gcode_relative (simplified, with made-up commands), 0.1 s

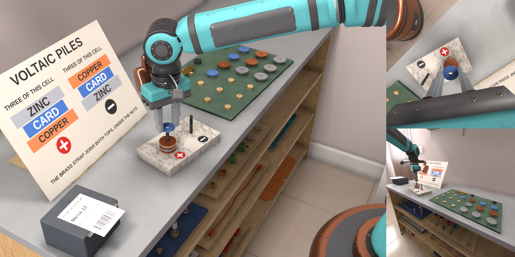R 553 461 104, 0 0 -100, 14 99 0, 34. Camera -182 1039 775, 60 -54 -59, -67 -75 1

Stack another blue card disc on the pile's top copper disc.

G91 G1 X-0.2 Y0.0 Z-3.5 A0.0 B0.0 C0.0 S24.5
